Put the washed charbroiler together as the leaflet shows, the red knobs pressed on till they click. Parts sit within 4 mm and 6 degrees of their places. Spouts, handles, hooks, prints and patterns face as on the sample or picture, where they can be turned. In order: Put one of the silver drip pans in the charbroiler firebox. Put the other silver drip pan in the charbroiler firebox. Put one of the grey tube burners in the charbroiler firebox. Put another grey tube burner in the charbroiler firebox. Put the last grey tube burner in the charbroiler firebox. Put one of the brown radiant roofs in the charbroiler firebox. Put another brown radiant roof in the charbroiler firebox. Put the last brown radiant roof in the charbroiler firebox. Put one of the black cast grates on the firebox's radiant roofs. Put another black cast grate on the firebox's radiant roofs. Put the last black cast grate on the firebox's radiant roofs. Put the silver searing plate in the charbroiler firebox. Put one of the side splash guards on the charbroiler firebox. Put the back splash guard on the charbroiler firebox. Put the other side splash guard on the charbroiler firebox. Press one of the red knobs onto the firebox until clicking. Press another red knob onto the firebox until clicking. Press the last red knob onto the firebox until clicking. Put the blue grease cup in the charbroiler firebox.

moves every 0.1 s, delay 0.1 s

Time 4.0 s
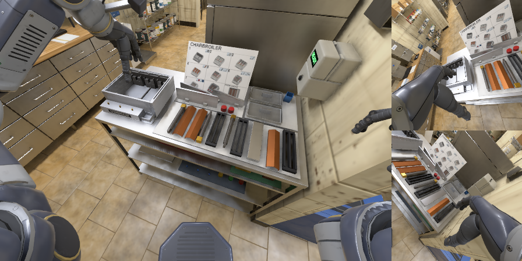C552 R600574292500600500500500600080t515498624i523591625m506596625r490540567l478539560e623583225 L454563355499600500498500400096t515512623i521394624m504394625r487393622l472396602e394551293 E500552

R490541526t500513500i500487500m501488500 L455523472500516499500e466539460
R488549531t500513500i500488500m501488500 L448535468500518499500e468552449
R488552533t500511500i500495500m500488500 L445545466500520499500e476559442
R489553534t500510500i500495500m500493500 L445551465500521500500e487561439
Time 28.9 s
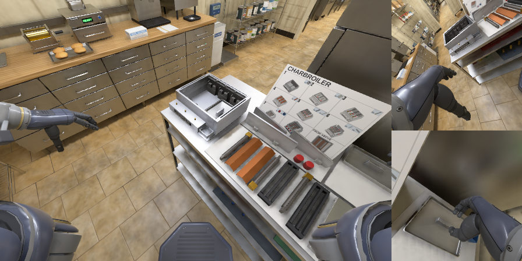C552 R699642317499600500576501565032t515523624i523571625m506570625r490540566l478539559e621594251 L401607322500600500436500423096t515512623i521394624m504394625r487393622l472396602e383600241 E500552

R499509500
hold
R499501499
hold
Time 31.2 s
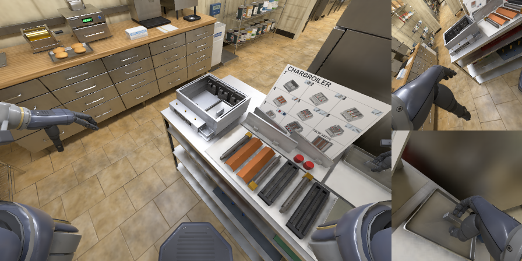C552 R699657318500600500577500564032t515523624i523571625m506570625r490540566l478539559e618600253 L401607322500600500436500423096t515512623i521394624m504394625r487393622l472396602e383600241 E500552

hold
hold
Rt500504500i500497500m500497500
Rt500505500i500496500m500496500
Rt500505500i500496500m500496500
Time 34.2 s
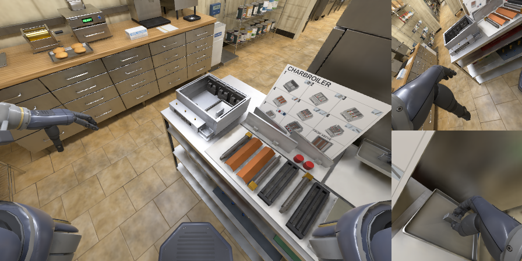C552 R698638317500600500576500565007t515538624i523559626m505560624r490542557l478542551e621595248 L401607322500600500436500423096t515512623i521394624m504394625r487393622l472396602e383600241 E500552

R478473487500488500500e499503479
R472486486499485500500
R468495489499484500500
R465498491500484500500
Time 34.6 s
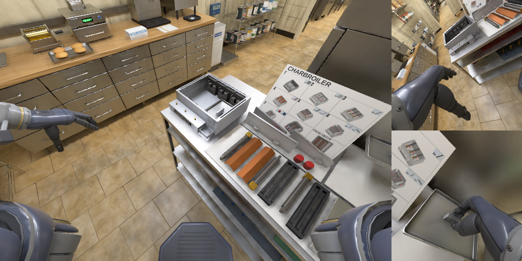C552 R689625312501600499563500578007t515538624i523559626m505560624r490542556l478542551e621596239 L401607322500600500436500423096t515512623i521394624m504394625r487393622l472396602e383600242 E500552

R462499494500484500500
R461499497500485500500e490513486
R458499500500485500500
R456499502500484500500e486520500
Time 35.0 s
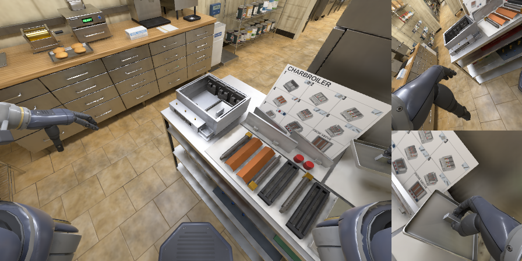C552 R673625310502600499543499590007t515538624i523559626m505560624r490542556l478542551e616603232 L401607322500600500436500423096t515512623i521394624m504394625r487393622l472396602e383600242 E500552

R453500506500484500500e483526511
R451500509500484500500e484522510
R449499511500485500500e488515505
R447498514500485500500e491511504
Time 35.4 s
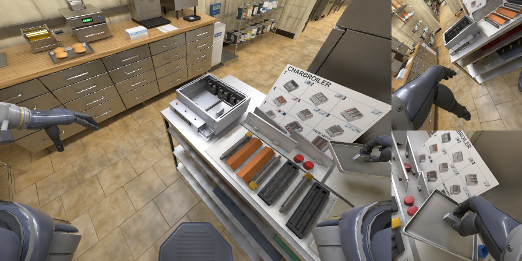C552 R653625313503600500521499598007t515538624i523559626m505560624r490542556l478542551e609612233 L401607322500600500436500423096t515512623i521394624m504394625r487393622l472396602e383600242 E500552

R444499517500484500500e493509507
R442499519500484500500e494507509
R440499522500485500500e495506513
R438499525500485500500e497504517
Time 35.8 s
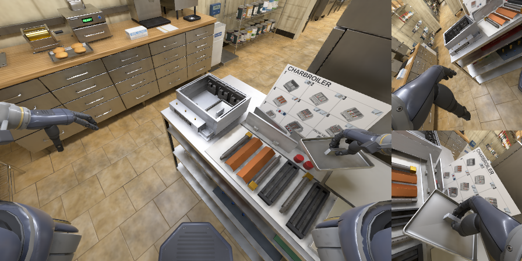C552 R629625320504600501497499600007t515538624i523559626m505560624r490542556l478542551e606616236 L401607322500600500436500423096t515512623i521394624m504394625r487393622l472396602e383600242 E500552

R435499528500485500500e499502522
R436499528500485500500e500500525
R444499526500487500500e500498526
R456498522501490500500e501497523
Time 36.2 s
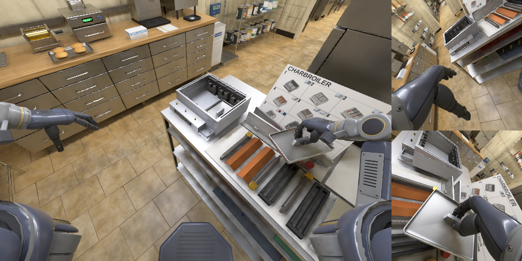C552 R601625332505600501474500597007t515538624i523559626m505560624r490542556l478542551e605618245 L401607322500600500436500423096t515512623i521394624m504394625r487393622l472396602e383600241 E500552

R472499513501494500500
R487499505
R496498501500499501500
hold
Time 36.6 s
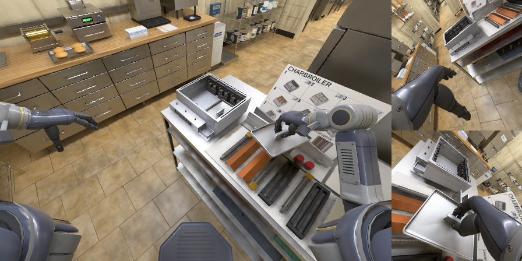C552 R588625339505600502465500593007t515538624i523559626m505560624r490542556l478542551e605617252 L401607322500600500436500423096t515512623i521394624m504394625r487393622l472396602e383600241 E500552

hold
R500499499501500500500
R500499499
hold
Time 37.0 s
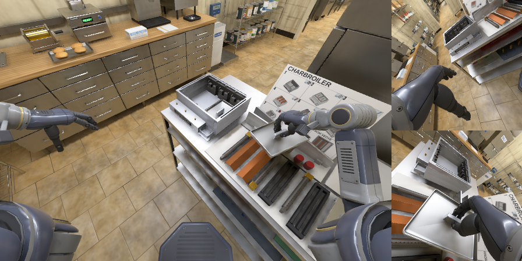C552 R587625339504600502464500593007t515538624i523559626m505560624r490542556l478542551e605617252 L401607322500600500436500423096t515512623i521394624m504394625r487393622l472396602e383600241 E500552

B502504496
B505510489
B509518481
B512525474
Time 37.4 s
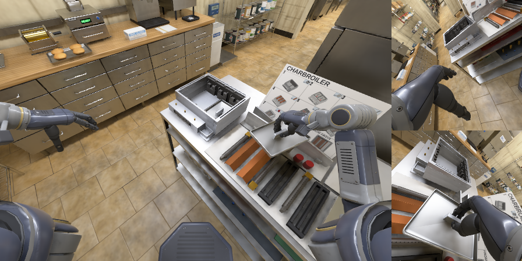C552 R587625340504600502464499593007t515538624i523559626m505560624r490542556l478542551e604617253 L401607322500600501436500423096t515512623i521394624m504394625r487393622l472396602e382600242 E500552

B516532467
B520538461
B523543455
B525548449
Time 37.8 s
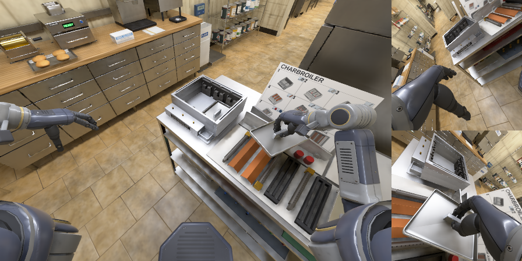C552 R587625340504600502464499593007t515538624i523559626m505560624r490542556l478542551e604617253 L401607322500600500436500423096t515512623i521394624m504394625r487393622l472396602e382600242 E500552

B528552445
B530555441
B532558438
B533560436
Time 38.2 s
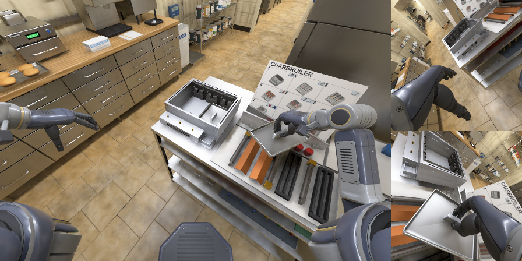C552 R587625340504600502464499593007t515538624i523559626m505560624r490542556l478542551e605617253 L401607322500600500436500423096t515512623i521394624m504394625r487393622l472396602e383600242 E500552

Rt503519492i498487495m500492497r500501500 B534561435
B534561435
B533561435
B532559437
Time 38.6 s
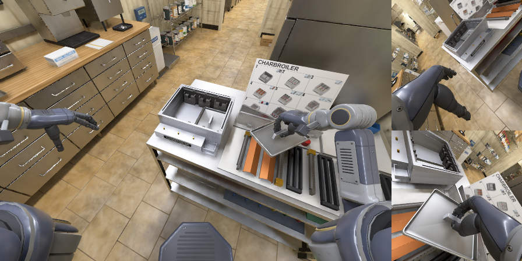C552 R587625340504600502464499593007t515538624i523559626m506560625r490543556l478542551e605617252 L401608322500600500436500423096t515512623i521394624m504394625r487393622l472396602e383600242 E500552

B531556440
B529553443
B526550447
B524545452
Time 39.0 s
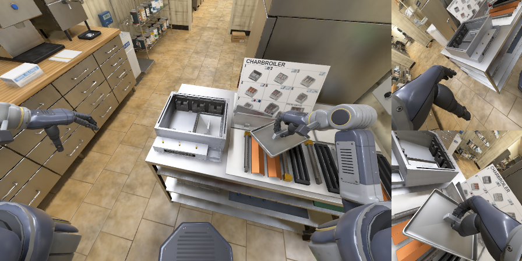C552 R588625340504600502464499593007t515538624i523559626m506560625r490543556l478542551e606617252 L401608322500600500436500423096t515512623i521394624m504394625r487393622l472396602e384600242 E500552

B521540458
B518534464
B514528471
B510521478
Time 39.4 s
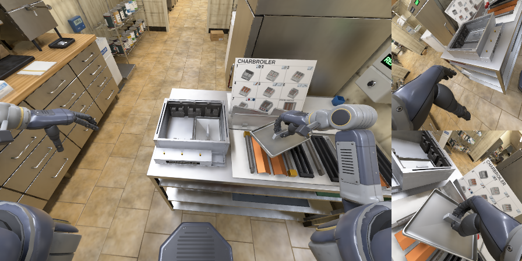C552 R588625339504600502464499593007t515538624i523559626m506560625r490543556l478542551e606617251 L402608322500600500436500423096t515512623i521394624m504394625r487393622l472396602e384600241 E500552

B507514485
B503506493
hold
hold
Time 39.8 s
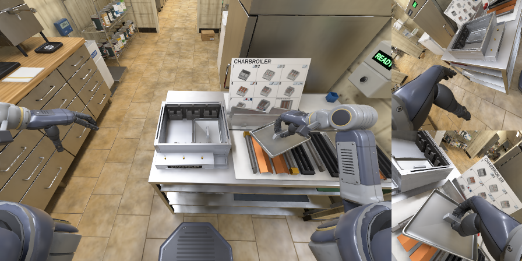C552 R588625339504600502464499593007t515538624i523559626m506560625r490543556l478542551e606617251 L402608322500600500436500423096t515512623i521394624m504394625r487393622l472396602e384600241 E500552

hold
hold
hold
R496494500500499500500
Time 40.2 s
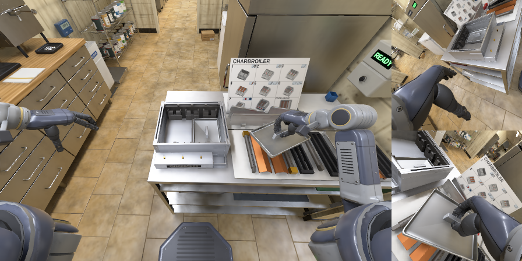C552 R587625339504600502464499593007t515538624i523559626m506560625r490543556l478542551e604617252 L401607322500600500436500423096t515512623i521394624m504394625r487393622l472396602e383600242 E500552

R493489500500498500500
R482489502500494500500
R470493506501490500500
R456496509501486499500
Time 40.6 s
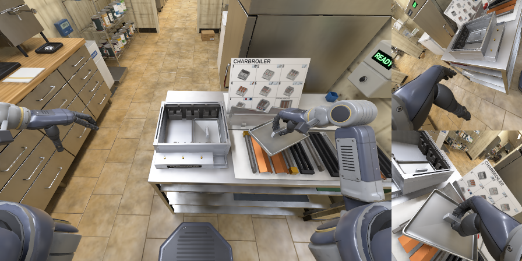C552 R583622340504600502460499592007t515538624i523559626m506560625r490543556l478542551e606615255 L401607322500600500436500423096t515512623i521394624m504394625r487393622l472396602e383600241 E500552

R447498511501483499500
R443499512501482500500e496491531
R442499513501482500500e494489533
R442499512501482500500e490489536
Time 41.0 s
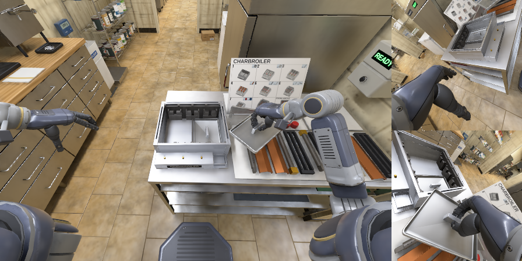C552 R562621345504600505439499579007t515538624i523559626m506560625r490543556l478542551e605613266 L401607322500600500436500423096t515512623i521394624m504394625r487393622l472396602e383600241 E500552

R443498512501482500500
R443499512501481501500
R443499512501481501500
R443499512501482500500
